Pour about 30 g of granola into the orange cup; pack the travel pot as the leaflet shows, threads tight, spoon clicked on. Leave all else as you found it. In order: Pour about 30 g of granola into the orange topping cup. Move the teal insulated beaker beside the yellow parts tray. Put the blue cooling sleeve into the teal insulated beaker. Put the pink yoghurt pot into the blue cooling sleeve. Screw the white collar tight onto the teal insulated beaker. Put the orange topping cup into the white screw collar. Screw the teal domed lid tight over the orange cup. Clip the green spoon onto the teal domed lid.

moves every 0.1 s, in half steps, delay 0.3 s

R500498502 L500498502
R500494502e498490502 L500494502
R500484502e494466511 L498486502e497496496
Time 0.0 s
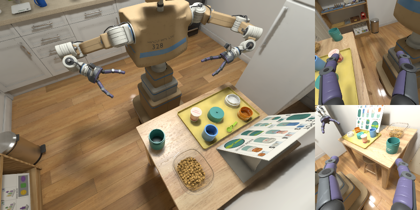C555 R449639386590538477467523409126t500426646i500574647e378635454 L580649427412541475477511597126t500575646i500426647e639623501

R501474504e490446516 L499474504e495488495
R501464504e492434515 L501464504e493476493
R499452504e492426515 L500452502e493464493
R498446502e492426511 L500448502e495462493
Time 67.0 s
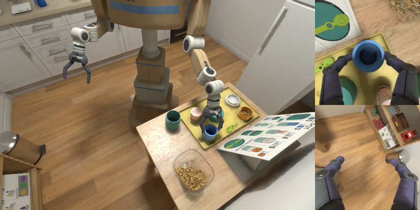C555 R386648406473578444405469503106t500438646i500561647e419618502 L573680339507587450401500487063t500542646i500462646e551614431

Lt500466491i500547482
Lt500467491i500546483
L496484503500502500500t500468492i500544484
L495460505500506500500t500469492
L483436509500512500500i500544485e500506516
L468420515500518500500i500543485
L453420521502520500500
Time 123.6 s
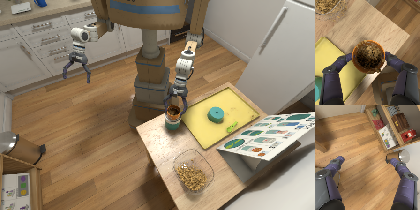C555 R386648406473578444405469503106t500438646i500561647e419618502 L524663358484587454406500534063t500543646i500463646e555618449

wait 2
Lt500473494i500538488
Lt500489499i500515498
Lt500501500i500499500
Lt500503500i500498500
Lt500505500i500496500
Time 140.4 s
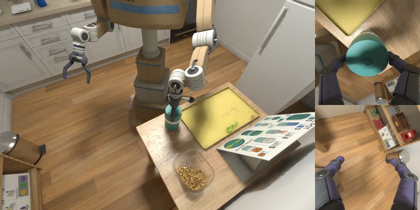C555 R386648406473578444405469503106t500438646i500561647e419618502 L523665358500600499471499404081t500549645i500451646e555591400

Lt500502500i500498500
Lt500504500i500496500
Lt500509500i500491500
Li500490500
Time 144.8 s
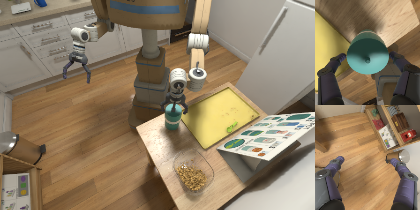C555 R386648406473578444405469503106t500438646i500561647e419618502 L523664358499600500401499517100t500558646i500442647e549598407

Lt500490500i500512500
Lt500504500i500501500
L503498504t500491501i500521499
L503502504t500476498i500541492
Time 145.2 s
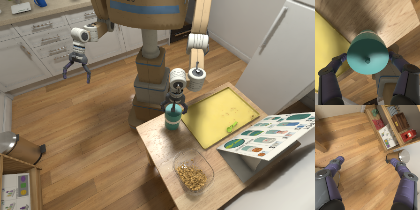C555 R386648406473578444405469503106t500438646i500561647e419618502 L523664358500600500402500517085t500551646i500450647e549598407

L500508502t500462494i500555483
L501510504
L501510504t500459491i500557480
L501508504
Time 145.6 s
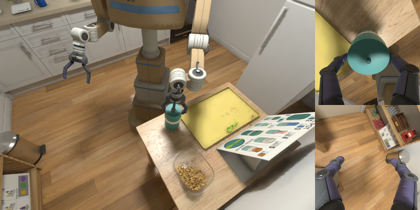C555 R386648406473578444405469503106t500438646i500561647e419618502 L524664358500600500402500517081t500551646i500453646e549598407

L501508504500524500500
L501508504500566500500t500461492
L503506504500596500500
L503506504500606502500
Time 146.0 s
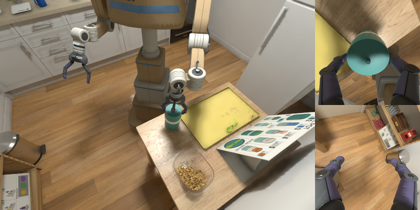C555 R386648406473578444405469503106t500438646i500561647e419618502 L523664358500600500402500519080t500550646i500453646e550598407

L501506504500608502500
L501506506498610502500
L501506506498608502500
L501508506500612502500
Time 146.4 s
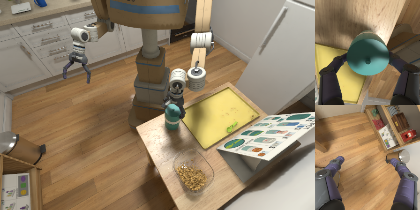C555 R386648406473578444405469503106t500438646i500561647e419618502 L523664358499600499436500577080t500550646i500453646e552595404

L501508506500610500500
L501508508500610500500
L501508508500608502500
L501508508500610502500
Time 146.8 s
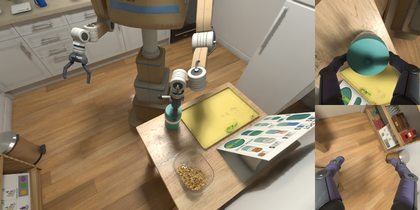C555 R386648406473578444405469503106t500438646i500561647e419618502 L523665358498600500511500599080t500550646i500453646e554594402

L501508508498608502500
L503508508498608502500
L503508508500588502500
L503508508500544502500
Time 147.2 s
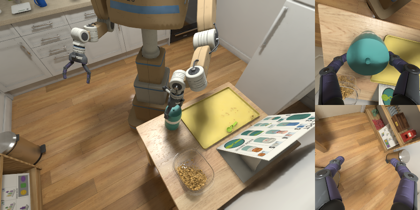C555 R386648406473578444405469503106t500438646i500561647e419618502 L523665357498600501572501569080t500550646i500453646e556590399

hold
hold
Le488534526
L503508508500502502500e481546537
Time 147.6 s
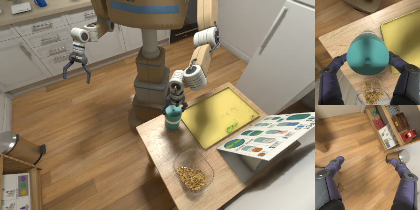C555 R386648406473578444405469503106t500438646i500561647e419618502 L523665358498600502598501518080t500550646i500453646e556588397

L505512509500512502500
L503518508500526502500
L503518508500534502500
L505520507500534502500
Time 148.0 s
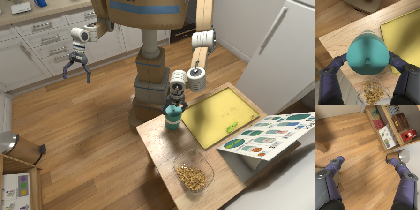C555 R386648406473578444405469503106t500438646i500561647e419618502 L523665358498600502599501517080t500550645i500453646e554592401

L505520507501534504500i500556481
L505520509501536504500
L505520509502536502500t500463493i500555482
L505520507502534502500
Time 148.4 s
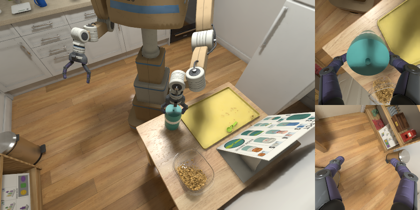C555 R386648406473578444405469503106t500438646i500561647e419618502 L523665357499600501600501493080t500550645i500453646e554592401

L505520507503534504500
L507520509503536504500t500464494i500554483
L507520507502538502500t500464495i500553484
L505520507502536502500t500465495
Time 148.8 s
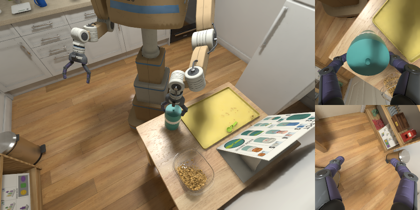C555 R386648406473578444405470503106t500438646i500561647e419618502 L523665358499600501595501469080t500550645i500453646e554591400

L505520507503530504500
L507520507503522504500
L505520507502516502500
L505520509502516502500
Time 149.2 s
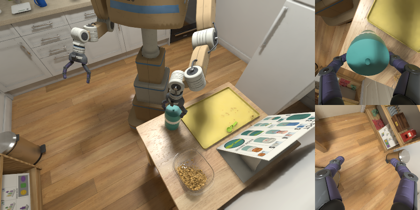C555 R386648406473578444405469503106t500438646i500561647e419618502 L523665358499600501587501450080t500550645i500453646e555589399

L504520510502516502500
L502500500500496500500
hold
hold
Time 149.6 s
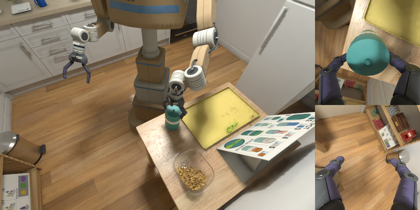C555 R386648406473578444405469503106t500438646i500561647e419618502 L523665357499600501580501440081t500550645i500453646e555589399

L503502504
hold
hold
L502498502500500500500
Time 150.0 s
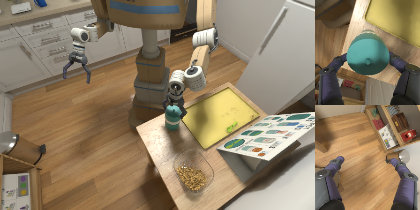C555 R386648406473578444405469503106t500438646i500561647e419618502 L523665357499600501582501443080t500550645i500453646e555589399

hold
hold
hold
L500496502
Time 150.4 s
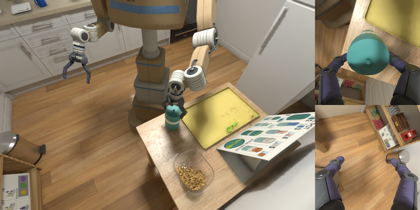C555 R386648406473578444405469503106t500438646i500561647e419618502 L523665357499600501582501443080t500550645i500453646e555589399

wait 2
Li500552485
Lt500470497i500545489
L503498504t500487500i500520499
Lt500501500i500499500
Lt500503500i500497500
Lt500505500i500496500
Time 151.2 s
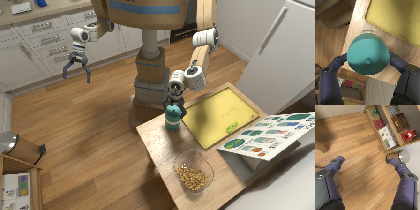C555 R386648406473578444405469503106t500438646i500561647e419618502 L523665357499600501582501443081t500550645i500453646e555589399

Lt500510500i500490500
Lt500508500i500489500
Lt500504500i500493500
Lt500499501i500498500
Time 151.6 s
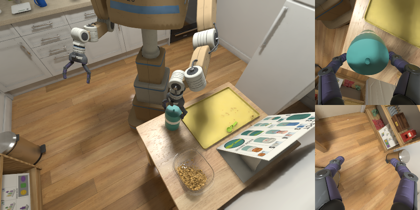C555 R386648406473578444405469503106t500438646i500561647e419618502 L523665357499600501582501443089t500554645i500449646e555589399

Li500501500
L498496500
L480482489494504503500e480516515
L482472489492504503500e459542539
L511482508502500500500e455550549
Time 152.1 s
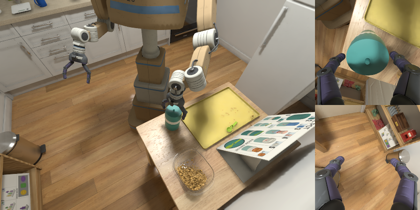C555 R386648406473578444405469503106t500438646i500561647e419618502 L523665357499600501582501443102t500559646i500441646e555590399

L523488519506498497500e465532536
L514484514503498495500e472512518
L503468504e460504516
L500452502e444502519
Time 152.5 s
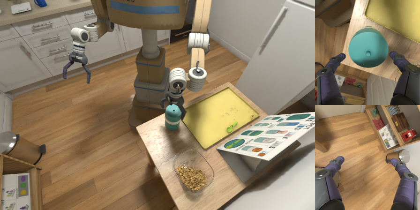C555 R386648406473578444405469503106t500438646i500561647e419618502 L522661356497600501581503442101t500559646i500441646e549596405

L501460506
hold
hold
hold
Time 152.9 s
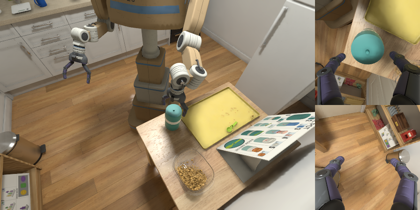C555 R386648406473578444405469503106t500438646i500561647e419618502 L523655357498600501582502442101t500559646i500441646e540598409

L502496502
hold
hold
hold
